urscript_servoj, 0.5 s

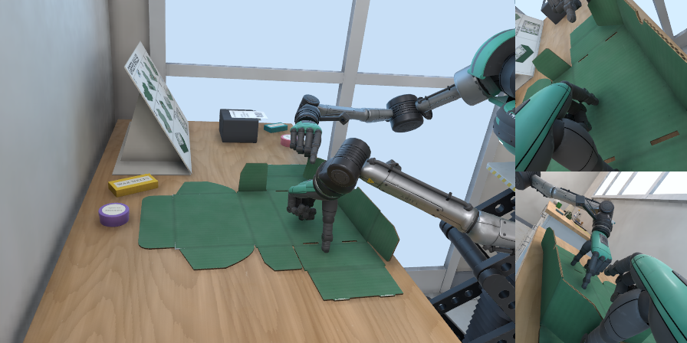R joints 49 31 -38 75 117 -66 -75, 543 -43 64, 3 63 -78, 8 77 63, 73, tips 16 -13 123, 15 105 124, 6 44 75, -10 40 66, -21 39 60. L joints 49 36 -35 84 77 -78 -48, 553 164 13, 2 -1 -100, -31 95 -1, 73, tips 15 14 122, 15 -103 124, 6 -44 74, -10 -40 66, -21 -39 60. Torso joints 242. Base. Camera 687 891 454, -2 -91 -41, -100 -2 8
servoj([0.8526, 0.5362, -0.6685, 1.3173, 2.0425, -1.1450, -1.3008]) # right
rq_move(62) # right
set_thumb([0.016, -0.013, 0.123]) # right
set_index([0.015, 0.105, 0.124]) # right
set_middle([0.006, 0.044, 0.075]) # right
set_ring([-0.010, 0.040, 0.066]) # right
set_little([-0.021, 0.039, 0.060]) # right
servoj([0.8631, 0.6301, -0.6022, 1.4623, 1.3437, -1.3551, -0.8333]) # left
rq_move(62) # left
set_thumb([0.015, 0.014, 0.122]) # left
set_index([0.015, -0.103, 0.124]) # left
set_middle([0.006, -0.044, 0.074]) # left
set_ring([-0.010, -0.040, 0.066]) # left
set_little([-0.021, -0.039, 0.060]) # left
set_torso([0.242])
set_base([0.000, 0.000, 0.0000])

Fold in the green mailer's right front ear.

servoj([1.0179, 0.2892, -0.7569, 0.9720, 2.1072, -1.3560, -1.4726]) # right
rq_move(65) # right
set_thumb([0.015, -0.012, 0.123]) # right
servoj([0.8446, 0.6185, -0.6125, 1.4212, 1.3425, -1.3380, -0.8732]) # left
rq_move(104) # left
set_thumb([0.013, 0.007, 0.123]) # left
set_index([0.017, -0.091, 0.128]) # left
set_middle([0.007, -0.043, 0.074]) # left
set_base([0.000, 0.000, 0.0001])
